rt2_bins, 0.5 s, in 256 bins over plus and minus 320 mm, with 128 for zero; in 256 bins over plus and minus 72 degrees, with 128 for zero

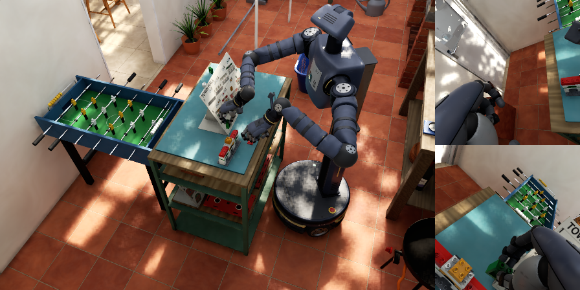R 567 28 1089, 0 0 -100, 93 -36 0, 10, tips 15 34 124, 23 60 125, 6 59 126, -10 43 56, -22 42 51. L 477 300 1229, 0 0 -100, -100 0 0, 35, tips 15 -12 111, 15 -81 112, 6 -43 74, -10 -40 66, -21 -39 59. Base. Camera 702 1341 2437, -3 -65 -76, -99 13 -7

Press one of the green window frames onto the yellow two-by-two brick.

0 132 143 114 128 128 110 255 128 128 128 128 128 128 128 128 128 128 128 128 128 128 128 128 128 128 128 128 128 160 128 128 128 128 128 128 128 128 128 128 128 128 128 128 128 128 128 128
